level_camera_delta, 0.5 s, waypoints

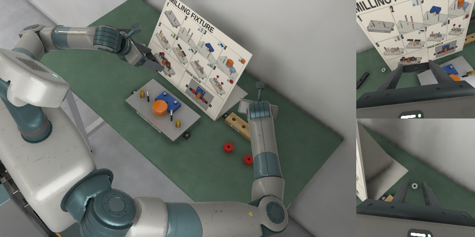R 315 1228 856, 16 75 64, 97 0 -24, 45. L -73 1133 994, 56 76 33, 51 0 -86, 90. Camera 2124, 1 84 54, 100 -2 0

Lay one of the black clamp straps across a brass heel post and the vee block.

R500500499500500500500 L570502393500482500490
